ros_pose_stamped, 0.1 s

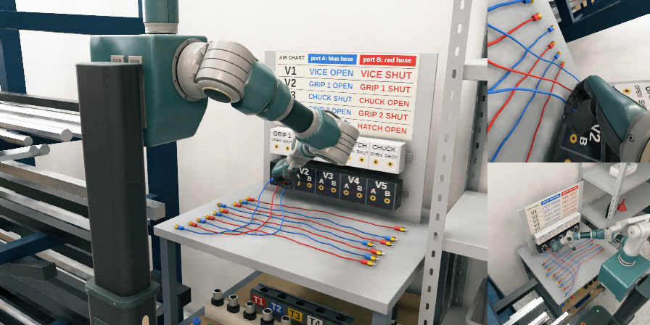R 653 32 71, 50 0 -87, 0 100 0, 0, tips 19 38 107, 19 51 109, 6 45 62, -10 43 55, -23 43 50. Base. Camera -651 -737 562, 78 57 -26, 59 -81 0
pose: {position: {x: 0.6528, y: 0.0320, z: 0.0711}, orientation: {x: -0.001, y: 0.966, z: -0.001, w: 0.259}}
gripper: {position: 0.0000}
thumb: {thumb_x: 0.0186, thumb_y: 0.0376, thumb_z: 0.1068}
index: {index_x: 0.0191, index_y: 0.0507, index_z: 0.1085}
middle: {middle_x: 0.0065, middle_y: 0.0450, middle_z: 0.0621}
ring: {ring_x: -0.0102, ring_y: 0.0434, ring_z: 0.0551}
little: {little_x: -0.0225, little_y: 0.0425, little_z: 0.0504}
base: {forward: 0.0000, left: 0.0000, turn_left: 0.000}

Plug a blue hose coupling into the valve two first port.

pose: {position: {x: 0.6616, y: 0.0323, z: 0.0705}, orientation: {x: -0.010, y: 0.967, z: -0.001, w: 0.256}}
thumb: {thumb_x: 0.0196, thumb_y: 0.0502, thumb_z: 0.0995}
index: {index_x: 0.0222, index_y: 0.0386, index_z: 0.1002}
middle: {middle_x: 0.0065, middle_y: 0.0448, middle_z: 0.0625}
ring: {ring_x: -0.0104, ring_y: 0.0436, ring_z: 0.0547}
little: {little_x: -0.0222, little_y: 0.0425, little_z: 0.0509}
base: {forward: 0.0001, left: 0.0000, turn_left: 0.000}
